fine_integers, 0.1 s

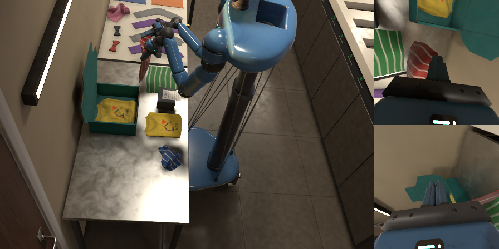R 549 -221 268, 77 56 -28, -15 -27 -95, 6. L 485 -22 279, 53 14 -83, 81 20 55, 2. Base. Camera 53 1448 1653, 4 -62 -79, -96 -23 13
54939,-22058,26807,-17681,7623,-7318,607,48502,-2195,27861,16679,21411,6458,181,0,0,0

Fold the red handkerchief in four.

56632,-21558,25113,-17908,8001,-7024,345,49022,-2056,26413,16813,21608,6101,0,-2,-3,1
